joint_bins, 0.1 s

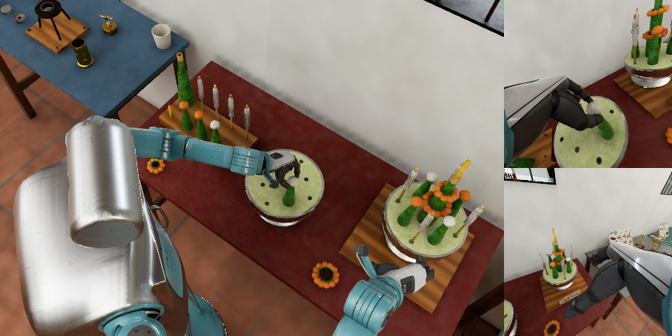R joints 75 50 -44 98 -114 76 -113, 573 -236 552, 17 55 -82, 96 -29 0, 96, tips 15 -12 123, 21 106 124, 4 106 125. L joints 31 24 -40 111 3 -89 81, 515 156 287, 23 -26 -94, -83 -55 -5, 12, tips 21 -28 125, 21 -71 127, 5 -40 64. Torso joints 439. Camera 165 -466 1533, 18 48 -86, 94 -33 1

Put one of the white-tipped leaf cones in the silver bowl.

128 128 128 128 128 128 128 255 128 128 128 128 128 128 128 128 128 128 128 128 128 128 128 128 93 131 130 128 128 127 128 128 128 128 128
